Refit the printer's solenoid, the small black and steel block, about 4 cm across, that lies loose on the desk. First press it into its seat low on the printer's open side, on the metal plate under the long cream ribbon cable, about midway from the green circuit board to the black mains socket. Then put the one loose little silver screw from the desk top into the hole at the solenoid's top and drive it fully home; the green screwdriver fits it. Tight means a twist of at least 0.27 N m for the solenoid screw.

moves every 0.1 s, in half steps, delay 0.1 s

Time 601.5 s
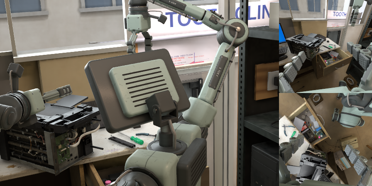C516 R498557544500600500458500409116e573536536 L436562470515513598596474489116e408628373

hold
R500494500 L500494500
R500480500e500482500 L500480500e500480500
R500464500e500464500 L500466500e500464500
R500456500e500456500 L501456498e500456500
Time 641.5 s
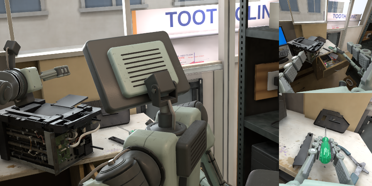C516 R486657638439510579579500561021e562675518 L436550470515513598596474489116e408616372

Re477510491
Re453518483
Re442520481
R508488486500498500500e462514478
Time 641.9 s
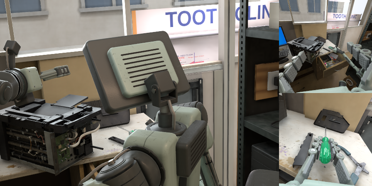C516 R486657638439510579579500561021e557677516 L436549470515513598596474489116e408615372

R525460459500494500500e505502472
R530450438506486495500
R519470432518474481500
R506488433531464471500
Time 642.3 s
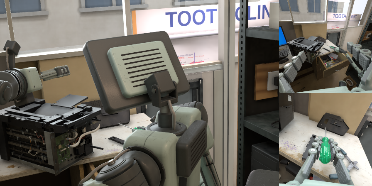C516 R490651630435510576576498565021e558678511 L436549470515513598596474489116e408616372

R502496432544462463500e643418504
R504498434552464461500e604428496
R504498439555466465500e553462484
R504498444554468470500e510494473
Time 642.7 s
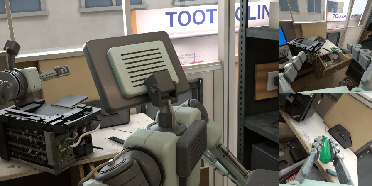C516 R491649614418508557547452574021e586663509 L436549470515513598596474489116e408616372

R500498436559466473500
R494496427566468474500
R478496428568482475500
R459496434566496476500
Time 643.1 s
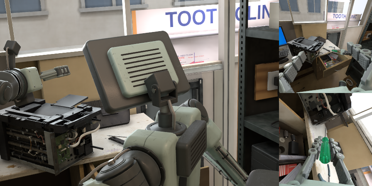C516 R491648599408504540519415550021e585664501 L436549470515513598596474489116e408616372

R448498438566506476500
R447498444566510476500
R449496451565510475500
R456496458563510474500
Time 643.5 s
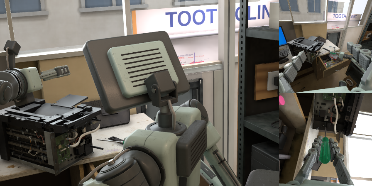C516 R481648587411499545505400507021e575668487 L436550470515513598596474489116e408615372

R463498469554510477500
R468498479541510480500e519490501
R469500485525508486500e541486522
R473500486513508492500e515494511
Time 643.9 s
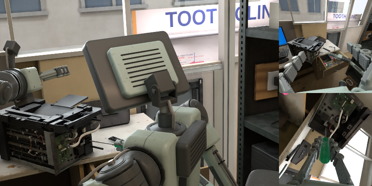C516 R472647580414495551486407467021e572669480 L436550470515513598596474489116e408616372

R484498491
R495500496
hold
hold
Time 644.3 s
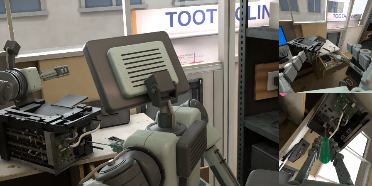C516 R469647578416495554481409462021e573668480 L436550470515513598596474489116e408616372

R496500502
R495500504e502502511
R495500504e509500514
R496500502e508498513
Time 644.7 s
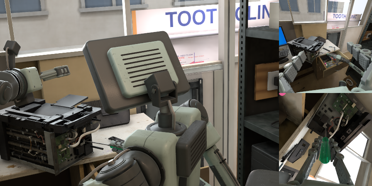C516 R468647578416495554481409462021e573668482 L436550470515513598596474489116e408616372

R496500502e506500512
R495500504496500502500e503500510
R496498502477500511500e492504501
R499498502455500524500e468512482
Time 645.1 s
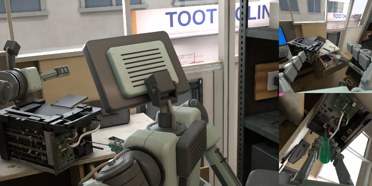C516 R467647579416495554483408465021e574668484 L436549470515513598596474489116e408616372

R499498502434500536500e436522462
R497498500420500543500e445518473
R497498500412502547500e476508495
R497498500408500549500e491506509
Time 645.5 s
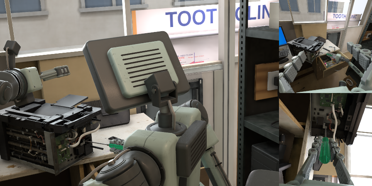C516 R467646579417501555511402518021e565672479 L436549470515513598596474489116e408615372

R496498502407500551500e494508515
R496498502408500549500e490510517
R498496503407500551500e489510519
R498496503404500551500e483510517
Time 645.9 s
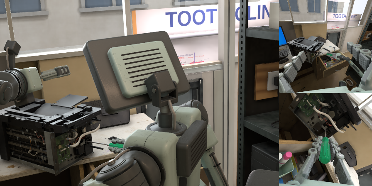C516 R467646579415508552541448575021e563673481 L436549470515513598596474489116e408616372

R499498504404502551500e484510516
R498498506404502551500e480512510
R498500506403502553500e486508509
R496502505403502553500
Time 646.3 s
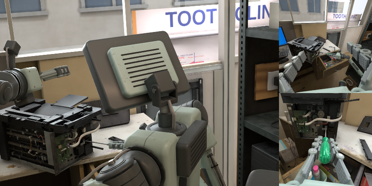C516 R467646580411510544545530584021e561675485 L436549470515513598596474489116e408616372

R498502503404502551500e486506499
R498502503401502552500e488504499
R498504503401502552500e498502499
R496504502402502550500e500500497
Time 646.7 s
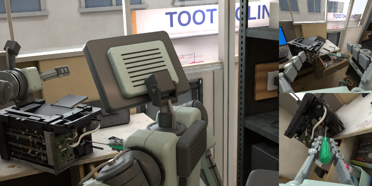C516 R467646580408505538519591536021e558676486 L436549470515513598596474489116e408616372

R496504502402502550500e507496497
R496504502402500550500e512494497
R496504502402500550500e509496494
R494502501401500549500e509494491
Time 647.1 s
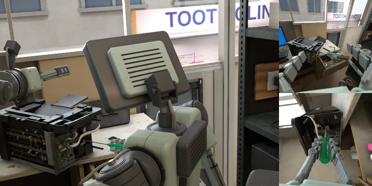C516 R467647580407496538481591463021e560675485 L436549470515513598596474489116e408616372

R494502501401500549500e510494490
R494504501402500550500e522490496
R494504501402500550500e519492494
R493502500402498550500e514494495
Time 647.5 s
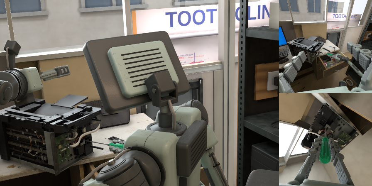C516 R467647580410490543456529415021e563673482 L436549470515513598596474489116e408616372

R493502500410498546500e516494499
R493502500422498540500
R494500501441498531500e498500499
R494500501458498521500e502500501
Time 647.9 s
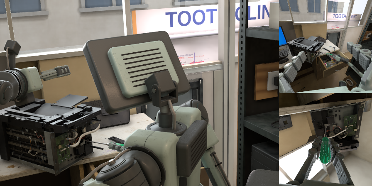C516 R467647579414490550458458419021e565672479 L436549470515513598596474489116e408615372

R494500501476498512500
R494502501491500506500
hold
R494500501
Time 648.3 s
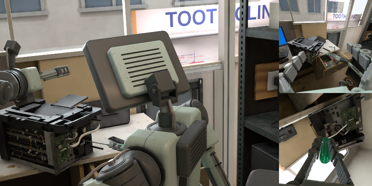C516 R467647579415491551462443427021e565671478 L436549470515513598596474489116e408616372

hold
R498500499
R502500497
R505500496513500492500
R506500499537500480500
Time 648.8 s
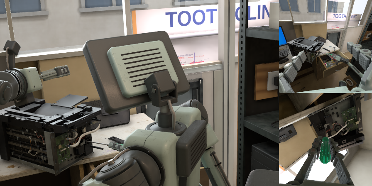C516 R467647579415491551462443427021e565671478 L436550470515513598596474489116e408616372

R502500501561500467500
R502500501580500457500
R502500501591500452500
R502500504595500450500
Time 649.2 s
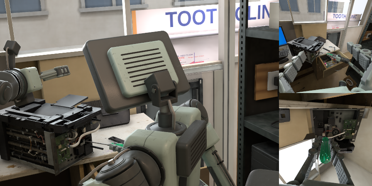C516 R468647579412490547454489412021e570670482 L436550470515513598596474489116e408616372

R502500504595500450500
R502498501592500451500
R502498501592502451500
R500498500595502450500
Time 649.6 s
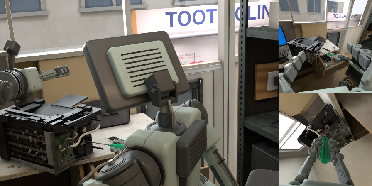C516 R468647580409493540465565432021e573670488 L436550470515513598596474489116e408616372

R500496500595500450500
R502496501593500449500
R500498500593500449500
R498496499595500450500
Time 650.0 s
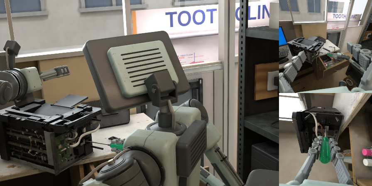C516 R468647580407499538494599488021e578668494 L436550470515513598596474489116e408616372

R500498500594500452500
R500498500592500451500
R500498497593500449500
R498498496593498449500e526480521
